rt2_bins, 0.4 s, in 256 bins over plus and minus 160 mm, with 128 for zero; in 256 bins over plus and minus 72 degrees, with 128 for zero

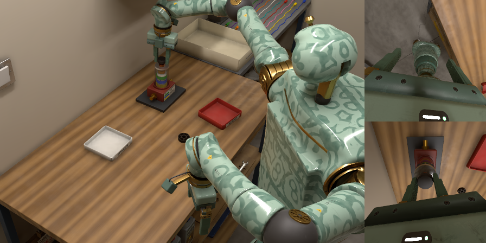R 341 -694 184, 1 0 -100, -86 51 -1, 36. L 399 101 237, 0 0 -100, 0 -100 0, 110. Base. Camera 628 762 1118, -20 -74 -64, -97 22 4

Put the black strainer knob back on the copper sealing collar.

0 128 128 128 128 129 44 199 128 128 128 128 128 128 0 128 128 128
